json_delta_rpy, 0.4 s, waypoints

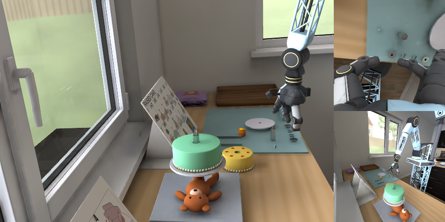R 517 89 869, 6 -8 -99, 49 -87 10, 44, tips 0 -37 160, 30 121 160, 0 30 160, -30 121 160. Camera 235 1447 1398, 51 -81 -31, -86 -51 -9

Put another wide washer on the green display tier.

{"arm": {"position": {"x": -9.8, "y": -26.3, "z": -39.4}, "rotation": {"roll": -0.4, "pitch": 0.1, "yaw": -0.5}, "grip": 0.27, "thumb": {"thumb_x": 0.0, "thumb_y": 2.1, "thumb_z": -2.4}, "index": {"index_x": 0.0, "index_y": 3.4, "index_z": -2.5}, "middle": {"middle_x": 0.0, "middle_y": -0.4, "middle_z": -0.3}, "ring": {"ring_x": 0.0, "ring_y": 3.3, "ring_z": -3.1}}}
